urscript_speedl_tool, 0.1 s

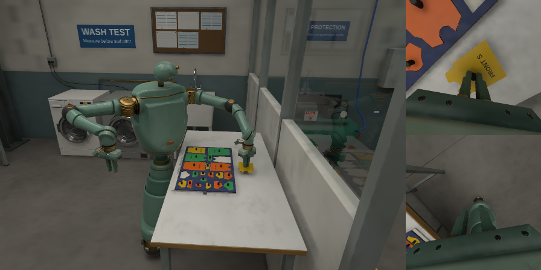R -484 703 1175, 0 100 0, -95 0 32, 26. L 286 792 1395, 0 100 0, 84 0 55, 11. Base. Camera 827, 0 39 92, 100 -1 0

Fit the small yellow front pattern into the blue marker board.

speedl(in_tool([0.000, 0.000, 0.000, 0.00, 0.00, 0.00]), a=5) # right
rq_move(195) # right
speedl(in_tool([0.108, -0.041, -0.100, 0.06, 0.04, 1.07]), a=5) # left
rq_move(255) # left
set_base([0.000, 0.000, 0.00])
